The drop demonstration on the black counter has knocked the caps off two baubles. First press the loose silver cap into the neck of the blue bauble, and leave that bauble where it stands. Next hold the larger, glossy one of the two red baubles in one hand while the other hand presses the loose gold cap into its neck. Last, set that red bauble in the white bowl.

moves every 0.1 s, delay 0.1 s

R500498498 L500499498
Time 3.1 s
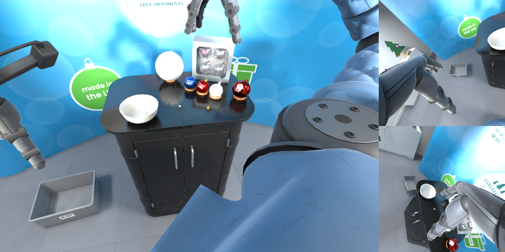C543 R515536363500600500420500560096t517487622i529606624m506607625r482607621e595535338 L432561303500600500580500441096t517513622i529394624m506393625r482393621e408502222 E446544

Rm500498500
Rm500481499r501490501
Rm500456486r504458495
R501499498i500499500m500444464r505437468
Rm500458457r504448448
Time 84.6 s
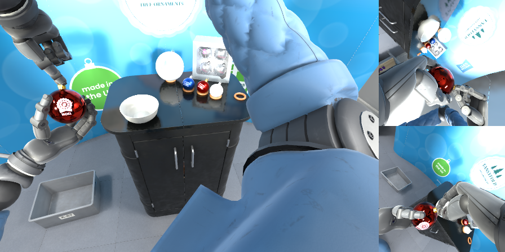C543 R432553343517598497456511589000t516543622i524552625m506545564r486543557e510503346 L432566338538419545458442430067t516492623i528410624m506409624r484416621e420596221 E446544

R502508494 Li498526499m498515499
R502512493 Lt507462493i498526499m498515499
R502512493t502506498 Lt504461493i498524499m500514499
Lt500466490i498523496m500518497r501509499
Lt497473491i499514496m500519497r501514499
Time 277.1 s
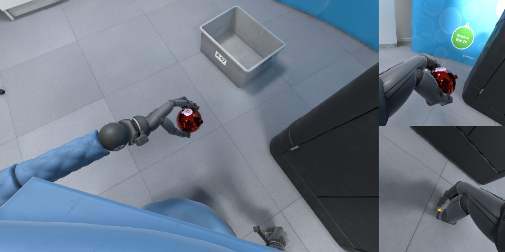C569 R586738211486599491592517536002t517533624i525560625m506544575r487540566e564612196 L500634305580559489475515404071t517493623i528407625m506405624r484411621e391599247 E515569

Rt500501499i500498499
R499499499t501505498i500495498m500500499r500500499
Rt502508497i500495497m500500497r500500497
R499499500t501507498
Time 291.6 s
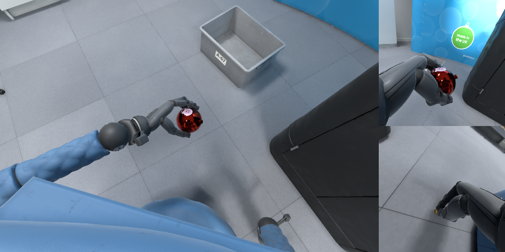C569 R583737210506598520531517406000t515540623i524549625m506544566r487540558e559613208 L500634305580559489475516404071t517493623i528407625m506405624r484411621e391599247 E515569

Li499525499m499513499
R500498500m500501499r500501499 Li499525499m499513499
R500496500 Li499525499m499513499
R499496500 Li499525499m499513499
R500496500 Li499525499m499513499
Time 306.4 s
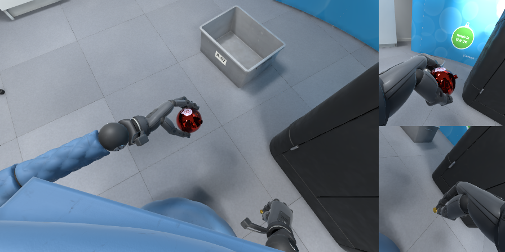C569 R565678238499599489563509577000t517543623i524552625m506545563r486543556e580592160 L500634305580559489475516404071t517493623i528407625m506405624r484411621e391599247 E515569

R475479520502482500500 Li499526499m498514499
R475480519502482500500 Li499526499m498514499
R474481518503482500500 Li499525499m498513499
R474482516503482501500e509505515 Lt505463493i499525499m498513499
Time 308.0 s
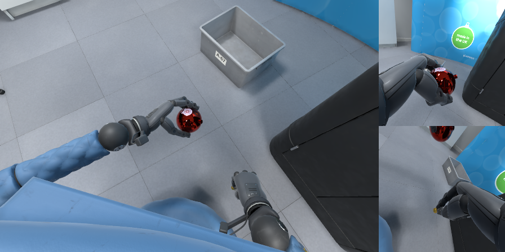C569 R538659258503600500501500600000t516543623i524552625m506545563r486543556e588599175 L500634305580559489475516404071t517493623i528407625m506405624r484411621e391599247 E515569

R500493500e495496496 L500492500i499525499m498514499e501496500
R500489500501500500500e491492493 L500489500i499525500m498513500e502492499
R500487499e492490494 L500486499i499525500m498513500e502489499
R501485500e493488496 L500484499501500500500i499525499m498513499e502486499
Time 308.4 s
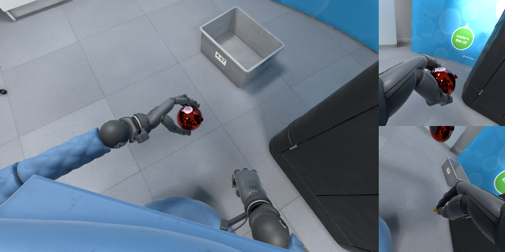C569 R538657265503600501499499600000t516543623i524552625m506545563r486543556e587598181 L500631311580559490477516404071t517493623i528407625m506405625r484411621e391598251 E515569

R500481500e492486496 L500481499i499526499m498514499e502483499
R499478499e492484496 L500478499i499526499m498514499e501481500
R500476499t505509497i499491496e493484496 L500476500i499525499m498514499e501481500
R500473500e494484496 L500472500i499525499m498514499e501481500
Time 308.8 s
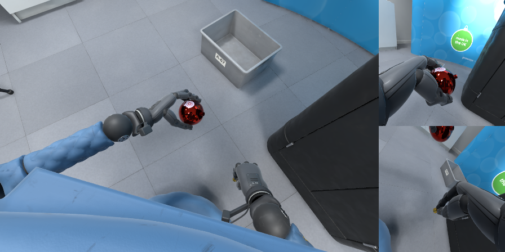C568 R541652268503600501498499600000t516543623i524551625m506545563r486543556e588596181 L502627314580559492478517404071t517493623i528407625m506405624r484411621e395595251 E515569

R500476500e495484497 L500476499i499525499m498514499e501481500
R500479500e495484498 L500478499i499525499m498514499e501481500
R500480500e496484498 L500479500i499525499m498513499e502481500
R500479499e496483498 L500479500i499525500m498513500e501480500
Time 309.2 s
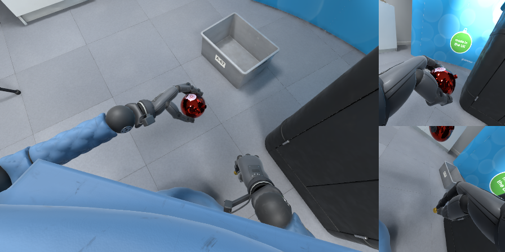C569 R541659271503600501500499600000t516543623i524552624m506545563r486543556e584605182 L503633317580559490476517404071t517493623i528407625m506405624r484411621e395603256 E515569

R500479499501500499500e496483498 L500479499i499525500m498514500e501480500
R500480499e497483499 L500480499i499525499m498514499e501480500
R500480499e497483499 L500480499i499526499m498514499e501480500
R500480500e496483499 L500479499i499526499m498514499e501479500
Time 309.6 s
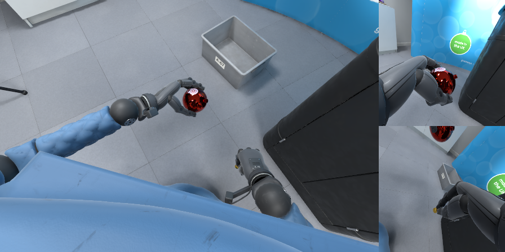C569 R544657276504600501499499600000t516543623i524552624m506545563r486543556e585604185 L505631322580559490477516404071t517493623i528407625m506405625r484411621e397601259 E515569

R500479500e496483499 L500478499i499525499m498514499e501479500
R500479499e497483499 L500479500i499525499m498514499e501479501
R500478499e497483499 L500478500i499525499m498514499e501479501
R500478499e497483499 L499478500i499525499m498513499e501479500
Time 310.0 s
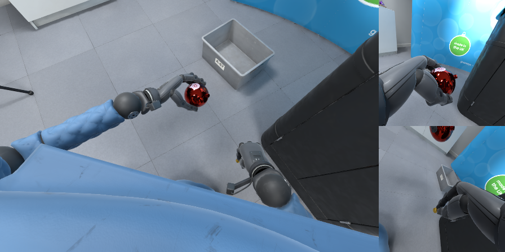C569 R545657280504600501500499600000t516543623i524552624m506545563r486543556e585605188 L507631326580559490476516404071t517493623i528407625m506405624r484411621e399600264 E515569

R500479500e497483500 L499479499i499525499m498513499e501479500
R500480500e497483500 L500480499i499525499m498514499e501479500
R500480500e497482500 L500480499i499525500m498514500e502479501
R500480499e497482499 L500479499i499525500m498514500e502479501
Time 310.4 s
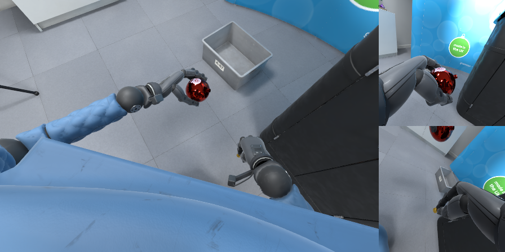C570 R541660280504600501499499600000t516543623i524552624m506545563r486543556e580609188 L503634326580559491477516404071t517493623i528407625m506405624r484411621e396603263 E515569

R500479499e497482499 L500479499i499525499m498514499e502479501
R500478499e497482500 L500478499i499526499m498514499e501479500
R500479499e497482500 L500478499i499526499m498514499e501479500
R500480499e497482500 L500480499i499525499m498514499e502479501
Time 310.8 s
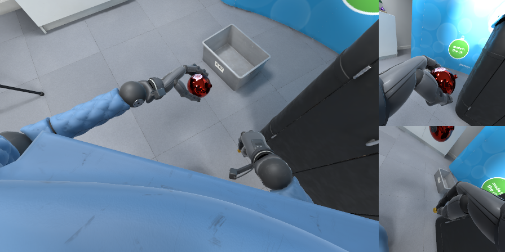C569 R545657289504600501500499600000t516543623i524552624m506545563r486543556e582607196 L507632336580559490476517404071t517493623i528407625m506405624r484411621e400600273 E515569

R500480500e497482500 L500480500i499525499m498514499e502479501
R500480500e497482500 L500480500i499525499m498514499e502479501
R500479499e497482500 L500479499i499525499m498513499e501479501
R500479499e497482500 L500480499i499525499m498513499e501479500
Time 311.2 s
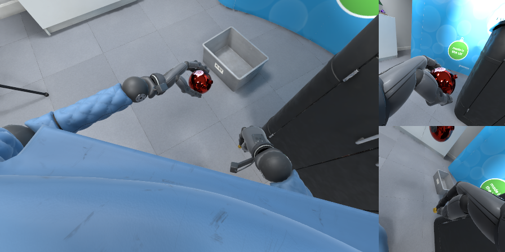C569 R548664295504600501500499600000t516543623i524552624m506545563r486543556e583614201 L509638341580559490476516404071t517493623i528407625m506405624r484411621e403606278 E515569

R500479499499500500500e497482500 L500479499i499525499m498513499e501479500
R500481499e497482500 L500480499i499525499m498514499e501479501
R500480499e497482500 L500480499i499525500m498514500e501479501
R499480499e497482499 L500479499i499525500m498514500e502479500
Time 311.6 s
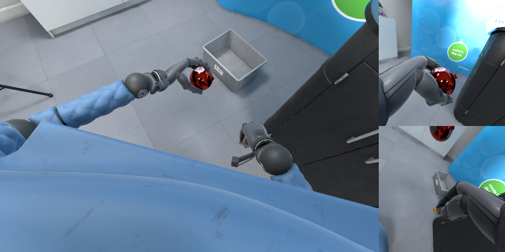C570 R549658296504600500499500600000t516543623i524552624m506545563r486543556e584609202 L510633342580559491477516404071t517493623i528407625m506405624r484411621e404600277 E515569

R499480499e497481499 L500479499i499525499m498514499e502479500
R500480499e497481499 L500480499i499526499m498514499e502478501
R500479499e497481499 L500479499i499526499m498514499e501478501
R500478499e497481499 L500478499i499525499m498514499e501479500
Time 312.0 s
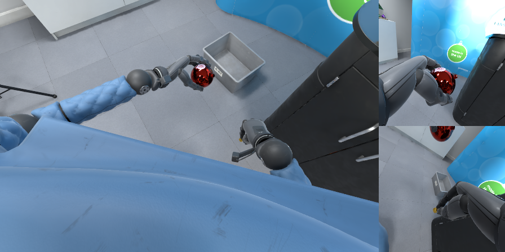C569 R552661302504600500500500600000t516543623i524552624m506545563r486543556e585612207 L514635349580559490476517404071t517493623i528407625m506405624r484411621e408601285 E515569

R500480499e497481499 L500480499i499525499m498514499e502479500
R500481499e497481500 L500481499499500500500i499525499m498514499e502478501
R500480500e497481499 L500480499i499525499m498513499e501478501
R500480500e496481499 L500480500i499525499m498513499e501479501
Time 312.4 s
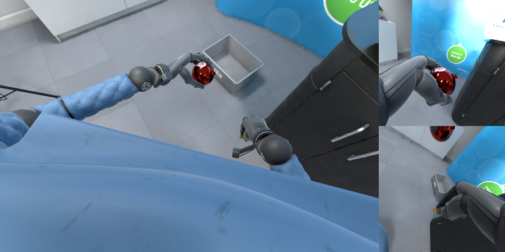C569 R551662300504600500500500600000t516543623i524552624m506545563r486543556e583613205 L512637347580559490476516404071t517493623i528407625m506405624r484411621e407602282 E515569

R500483499e496481499 L500483500i499525499m498513499e502479501
R500486499e496483499 L500486499i499525500m498514500e502481501
R500489499e496488499 L500489499i499525500m498514500e501487500
R500493499e496494499 L499493499i499525499m498514499e501493500
